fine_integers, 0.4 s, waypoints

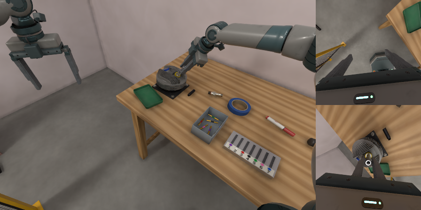R 793 -322 163, 42 28 -86, -90 21 -37, 29. L 663 226 270, 0 0 -100, 0 -100 0, 128. Camera 135 -20 624, 67 -17 -72, -24 -97 0
79326,-32216,16277,-16965,19839,-860,2897,66270,22552,27024,-31403,-18,29,12800

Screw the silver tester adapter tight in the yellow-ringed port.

79297,-32242,16222,-24633,10349,-4009,2897,66264,22548,27021,-31408,-17,15,12800
